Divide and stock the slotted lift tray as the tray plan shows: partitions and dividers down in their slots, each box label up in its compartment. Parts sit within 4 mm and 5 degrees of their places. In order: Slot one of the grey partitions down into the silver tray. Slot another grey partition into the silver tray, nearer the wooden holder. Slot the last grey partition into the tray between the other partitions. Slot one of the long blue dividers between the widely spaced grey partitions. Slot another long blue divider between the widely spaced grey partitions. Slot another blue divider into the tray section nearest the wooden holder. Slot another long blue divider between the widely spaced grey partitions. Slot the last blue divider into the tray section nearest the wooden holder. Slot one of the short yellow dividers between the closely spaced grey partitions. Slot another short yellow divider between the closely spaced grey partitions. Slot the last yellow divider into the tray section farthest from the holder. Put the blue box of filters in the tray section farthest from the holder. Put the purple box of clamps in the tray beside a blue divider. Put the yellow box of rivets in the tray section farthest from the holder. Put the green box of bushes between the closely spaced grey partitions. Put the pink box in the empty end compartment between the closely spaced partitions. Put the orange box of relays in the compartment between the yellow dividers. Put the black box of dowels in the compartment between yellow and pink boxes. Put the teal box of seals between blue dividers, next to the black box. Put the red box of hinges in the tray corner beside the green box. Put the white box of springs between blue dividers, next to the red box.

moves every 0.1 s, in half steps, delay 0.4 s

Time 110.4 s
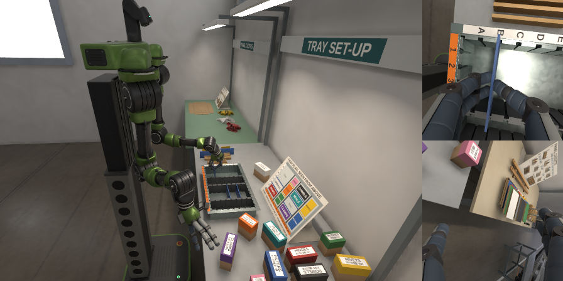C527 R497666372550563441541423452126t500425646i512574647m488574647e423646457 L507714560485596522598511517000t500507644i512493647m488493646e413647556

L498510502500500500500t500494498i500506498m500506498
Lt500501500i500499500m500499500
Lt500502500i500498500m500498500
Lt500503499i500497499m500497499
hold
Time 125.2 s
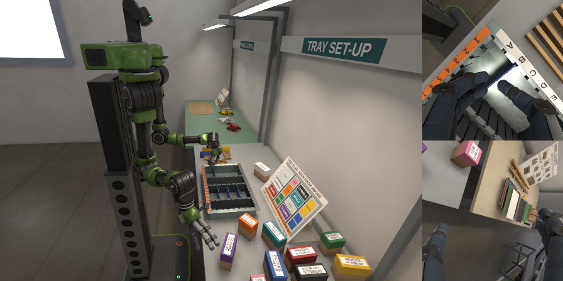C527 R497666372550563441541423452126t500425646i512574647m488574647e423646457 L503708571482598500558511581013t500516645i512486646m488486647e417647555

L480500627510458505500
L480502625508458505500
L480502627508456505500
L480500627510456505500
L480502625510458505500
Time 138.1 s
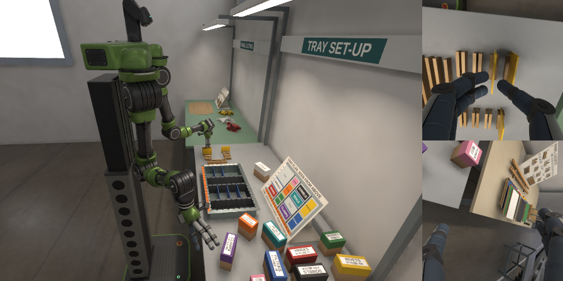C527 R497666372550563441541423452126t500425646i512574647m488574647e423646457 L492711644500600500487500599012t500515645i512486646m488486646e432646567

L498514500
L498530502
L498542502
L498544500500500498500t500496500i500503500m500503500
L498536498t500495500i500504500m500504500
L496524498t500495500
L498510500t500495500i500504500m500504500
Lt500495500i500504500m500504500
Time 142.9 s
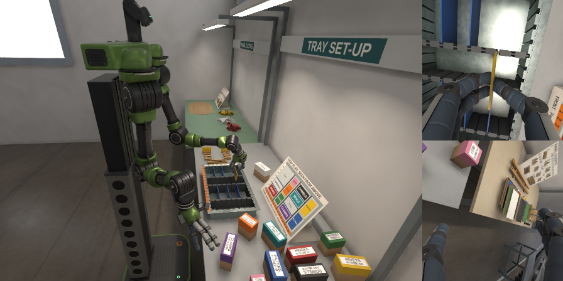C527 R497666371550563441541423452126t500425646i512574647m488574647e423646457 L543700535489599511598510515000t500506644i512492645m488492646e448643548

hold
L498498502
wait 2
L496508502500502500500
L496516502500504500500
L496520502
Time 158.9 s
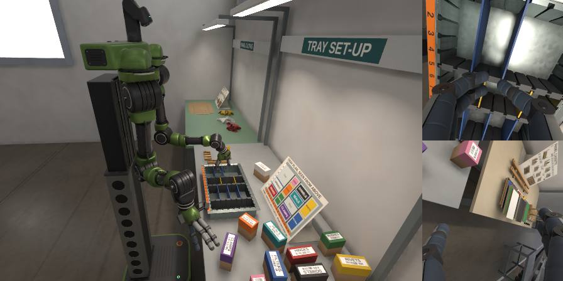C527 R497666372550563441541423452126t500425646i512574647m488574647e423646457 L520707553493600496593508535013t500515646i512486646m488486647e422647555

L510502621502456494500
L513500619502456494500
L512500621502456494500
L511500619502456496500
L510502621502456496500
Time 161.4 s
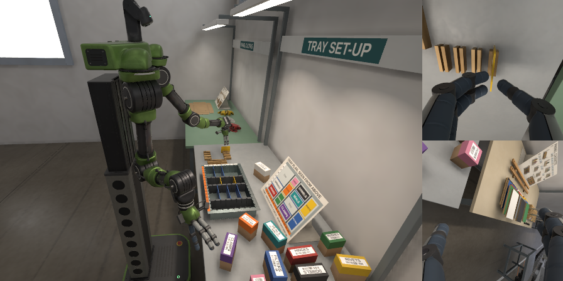C527 R497665372550563441541423452126t500425646i512574647m488574647e423646457 L532712659512599502486500599013t500515646i512486646m488486647e463630590

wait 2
L498514498
L498528498498502500500
L498542498
L498544500t500495500i500504500m500505500
L498534500i500505500
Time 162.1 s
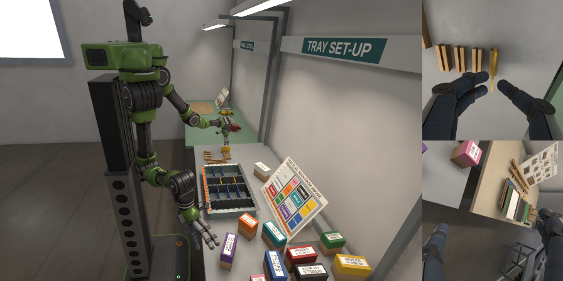C527 R497665372550563441541423452126t500425646i512574647m488574647e423646457 L532712659512599502486500599013t500515646i512486646m488486647e463629590

L496520498t500495500m500506500
L496508498t500494500i500505500m500506500
Lt500494500i500505500m500506500
Lt500499500i500505500m500501500
Lt500490495i500507497m500509496
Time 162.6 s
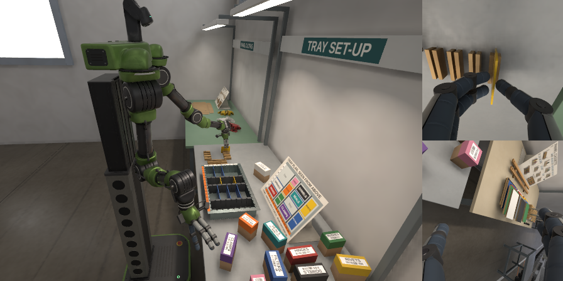C527 R497665372550563441541423452126t500425646i512574647m488574647e423646457 L533721659512599501487501599005t500511646i512489647m488490647e468625593

Lt500480488i500514492m500516491
Lt500473483i500519489m500522488
Lt500475484
Lt500476485
hold
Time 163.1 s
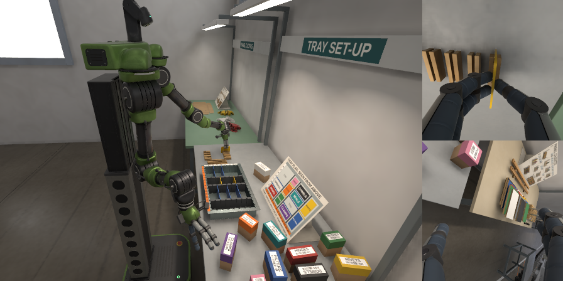C527 R497666372550563441541423452126t500425646i512574647m488574647e423646457 L532721658512599501487501599000t500508646i512493647m488493647e468625594

hold
L496496500
hold
hold
hold
L498456500
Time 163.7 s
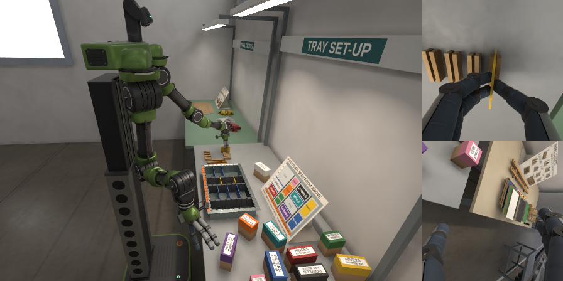C527 R497665372550563441541423452126t500425646i512574647m488574647e423646457 L532721659512599501487501599000t500507645i512493646m488493647e468625594

L498416498
L497390490
L496392478500502500500
L498414446500512500500
L501442412500522502500
L501470386500530504500
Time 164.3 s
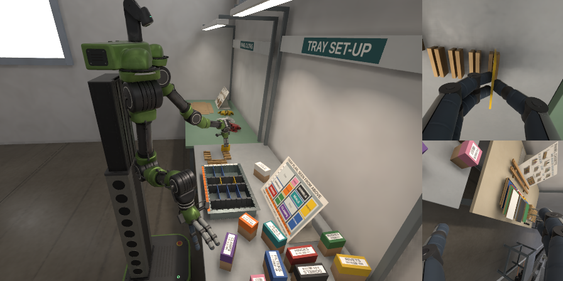C527 R497665372550563441541423452126t500425646i512574647m488574647e423646457 L532712659512599501487500599000t500507645i512493646m488493647e462630589

L500488376500532504500
L498498371500532504500
L498500371500532504500
L500498374498532504500
L500498376498532504500
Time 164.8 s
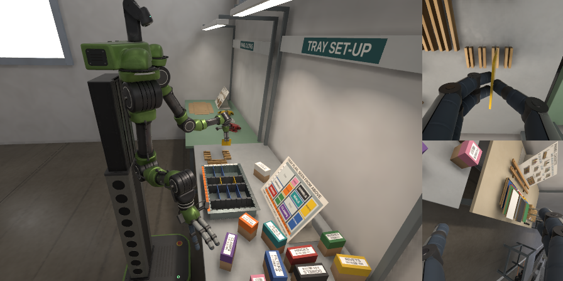C527 R497665372550563441541423452126t500425646i512574647m488574647e423646457 L533697642511599500501500600000t500507645i512493646m488493647e452639576

L500500376498532504500
L500500374500532504500t500477486i500520489m500522488
L500500374500530504500
L500498376498530502500
L500500376498532502500
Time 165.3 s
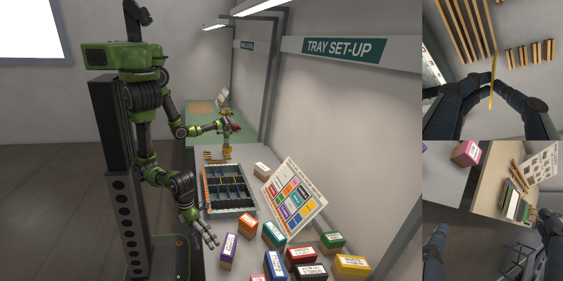C527 R497666372550563441541423452126t500425646i512574647m488574647e423646457 L533697613508600498526500596000t500507645i512493646m488493647e443644564

L500498376498532504500
L498500375498532504500
L500500376498530504500
L500500376500530504500
L500498376500532504500
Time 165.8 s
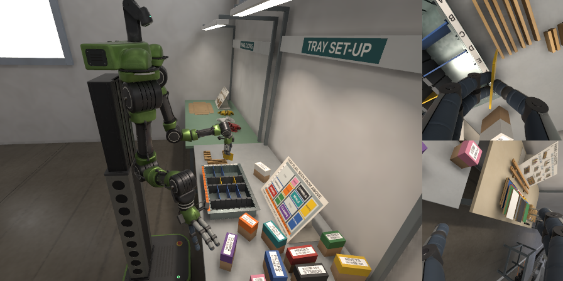C527 R497666372550563441541423452126t500425646i512574647m488574647e423646457 L533697584504600497549501587000t500507645i512493646m488493647e436646558

L500498376498532504500
L500498376498532502500
L500498376498530502500
L500500376498530504500
L500500376498532504500
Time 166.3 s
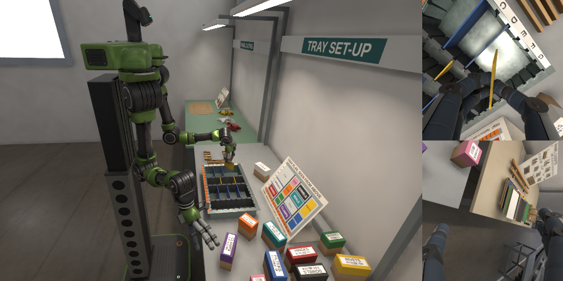C527 R497666372550563441541423452126t500425646i512574647m488574647e423646457 L533697555500600497569503572000t500507645i512493646m488493647e436646553

L500500376500532504500
L500498376500532502500
L500498376498530504500
L500498376498530504500
L500498376498532504500
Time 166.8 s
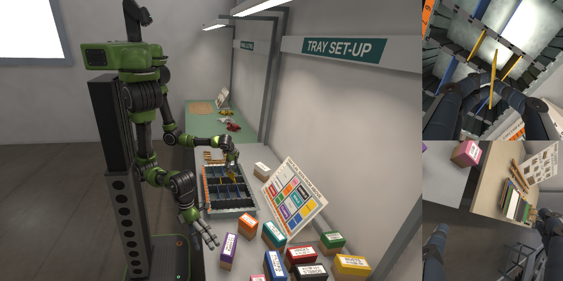C527 R497666372550563441541423452126t500425646i512574647m488574647e423646457 L534698526496600497585505552000t500507645i512493646m488493647e440645547

L498498375498532504500
L498500379498530502500
L498508396498526502500
L499514418500520502500
L498512452500512502500
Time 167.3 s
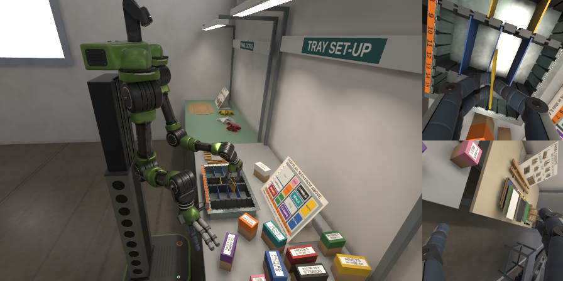C527 R497666372550563441541423452126t500425646i512574647m488574647e423646457 L534698497492600498595508530000t500507645i512493646m488493647e449641537

L498506480498506500500
hold
hold
hold
Lt500478487
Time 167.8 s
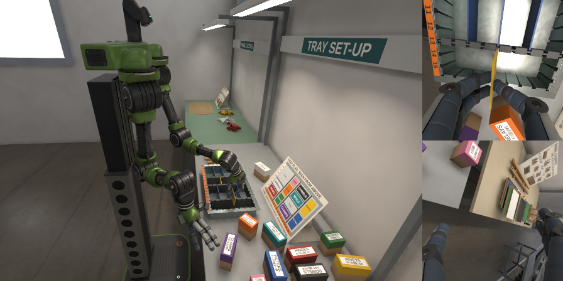C527 R497666371550563441541423452126t500425646i512574647m488574647e423646457 L534700477490600500599510514000t500507645i512493646m488493647e454637528

hold
hold
L500500504
hold
hold
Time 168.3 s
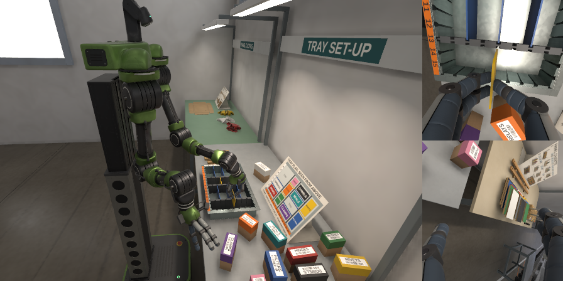C527 R497666372550563441541423452126t500425646i512574647m488574647e423646457 L534700477490600499599510513000t500507645i512493646m488493647e454637529

hold
hold
L496506504
L494514504500502500500
L494520504
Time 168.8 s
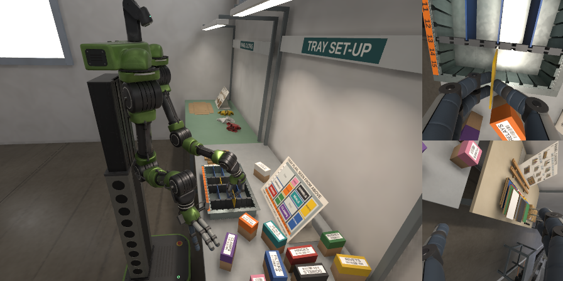C527 R497666372550563441541423452126t500425646i512574647m488574647e423646457 L534700477490600499599510513000t500507645i512493646m488493647e454637529

L496518504498502500500
L497516510486500499500
L497516516474500496500
L495526514476500496500
L495538510
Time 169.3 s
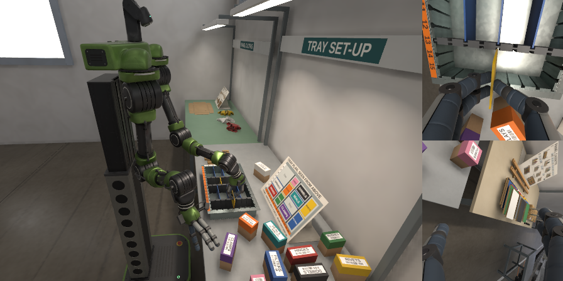C527 R497666371550563441541423452126t500425646i512574647m488574647e423646457 L534704478490600499599510512000t500507645i512493646m488493647e454637529

L498548504
L500554504
L498552502
L498544502
L498532502
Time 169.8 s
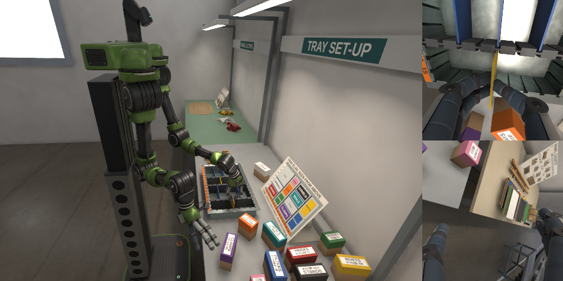C527 R497666372550563441541423452126t500425646i512574647m488574647e423646457 L533711479492599486599510511000t500507645i512493646m488493647e451640534

L498520502t500483491i500516492m500517491
Lt500494498i500506498m500506498
Lt500501500i500499500m500499500
Lt500502500i500498500m500498500
Lt500503500i500497500m500497500
